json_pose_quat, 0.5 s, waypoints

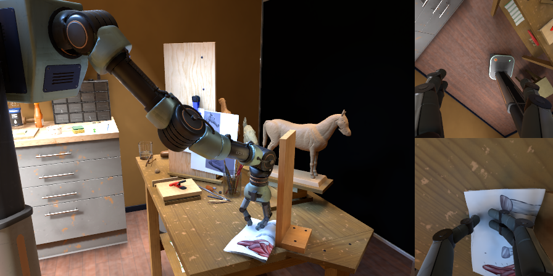R 388 -566 799, 0 7 -100, -4 -100 -7, 14, tips 0 -16 146, 12 16 147, -12 16 147. L 313 327 1297, 0 0 -100, 0 -100 0, 126, tips 0 75 145, 12 -74 147, -12 -74 147. Camera -561 -846 1353, 87 42 -25, 43 -90 -1
{"right": {"position": [0.388, -0.566, 0.799], "rotation": [0.034, -0.999, 0.019, -0.002], "gripper": 0.014, "thumb": [0.000, -0.016, 0.146], "index": [0.012, 0.016, 0.147], "middle": [-0.012, 0.016, 0.147]}, "left": {"position": [0.313, 0.327, 1.297], "rotation": [0.000, 1.000, 0.000, -0.001], "gripper": 0.126, "thumb": [0.000, 0.075, 0.145], "index": [0.012, -0.074, 0.147], "middle": [-0.012, -0.074, 0.147]}}

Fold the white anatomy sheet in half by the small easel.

{"right": {"position": [0.386, -0.572, 0.796], "rotation": [0.040, -0.999, 0.020, 0.000], "gripper": 0.015, "thumb": [0.000, -0.016, 0.145], "middle": [-0.012, 0.016, 0.148]}, "left": {"position": [0.314, 0.327, 1.297]}}
